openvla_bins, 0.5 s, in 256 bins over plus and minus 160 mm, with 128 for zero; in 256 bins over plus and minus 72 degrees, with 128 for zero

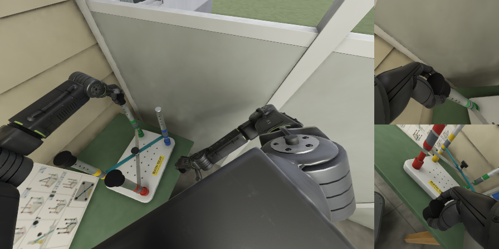R -22 249 700, 0 57 82, -98 -18 12, 28, tips 13 19 104, 19 60 105, 5 60 105, -8 36 47, -19 35 43. L -336 -123 622, 2 53 85, 13 84 -53, 32, tips 11 -17 103, 21 -62 105, 4 -62 105, -9 -36 47, -18 -35 42. Base. Camera 831, 0 -57 -82

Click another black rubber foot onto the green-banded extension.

128 128 128 128 128 128 41 128 128 128 128 128 128 128 128 128 128 128 128 128 128 128 128 127 128 128 128 128 103 124 158 139 131 111 132 128 112 133 128 128 128 128 128 128 128 128 128
